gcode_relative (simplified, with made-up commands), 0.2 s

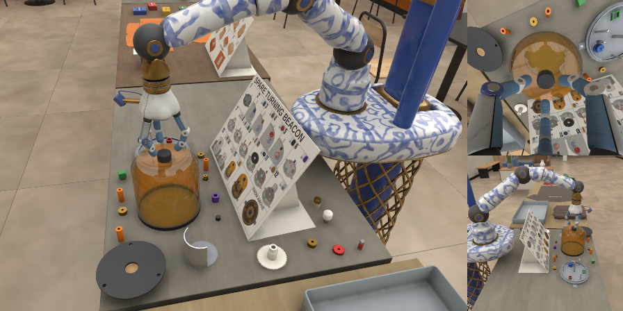R 623 170 216, -1 1 -100, -75 -66 0, 50, tips 0 -33 147, 28 16 147, -29 17 147. Base. Camera 635 894 722, -20 -77 -60, -97 23 4

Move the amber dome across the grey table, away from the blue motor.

G91 G1 X2.2 Y-2.8 Z-17.7 A0.0 B-0.3 C0.0 S50.0
